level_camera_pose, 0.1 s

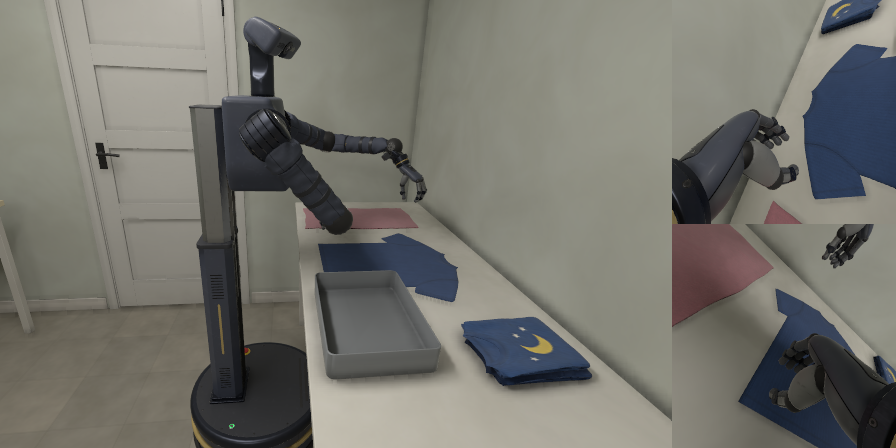R -2 503 1329, 0 100 0, 98 0 18, 40, tips 15 20 125, 21 75 125, 4 75 125, -12 75 122, -28 77 109. L 323 395 1410, 0 100 0, -81 0 58, 40, tips 15 -19 124, 21 -74 126, 4 -75 125, -12 -75 122, -27 -78 109. Base. Camera 592, 1 35 94, 100 -4 0
R499626582500600500598500518040t500500500i500500500m500500500r500500500l500500500 L581599602500600500419500558040t500500500i500500500m500500500r500500500l500500500 B500500500

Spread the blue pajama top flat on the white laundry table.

R498629583500600500598500518040t501499500i500500499 L580609607500600500424500564040t500501500
